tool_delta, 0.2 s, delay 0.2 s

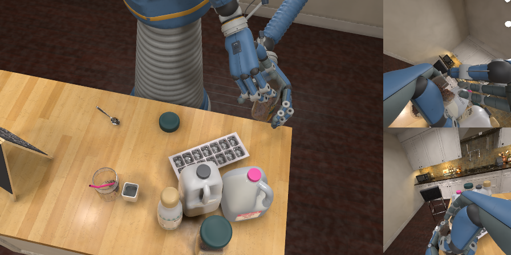R 328 955 755, 68 71 -17, -25 0 -97, 63, tips 27 28 198, 37 116 200, 7 117 200, -22 109 194. L 306 1054 720, -58 14 -80, -81 2 59, 121, tips 26 -1 198, 37 -148 200, 7 -149 199, -22 -149 194. Camera 1246, 4 86 51, 100 -5 0

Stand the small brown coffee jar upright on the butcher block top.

R501499499500500500485t504533493i499479495m500487497r500500500 L490500427499500500501t500500500i500500500m500500500r500500500
